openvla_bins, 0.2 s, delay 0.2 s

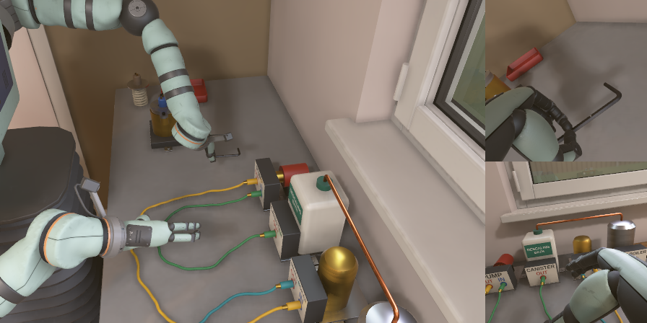R -131 113 740, 20 0 98, 97 15 -20, 81, tips 13 -10 103, 18 89 104, 3 90 105. L -82 -11 1134, 24 73 64, 17 62 -76, 0, tips 15 -31 90, 16 -43 92, 6 -37 54. Base. Camera 751, 1 -78 -63

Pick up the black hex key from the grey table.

128 128 128 128 128 128 255 128 128 128 128 128 128 128 128 128 126 124 128 110 120 133 1 128 128 128 128 128 128 128 128 128 128 128 128
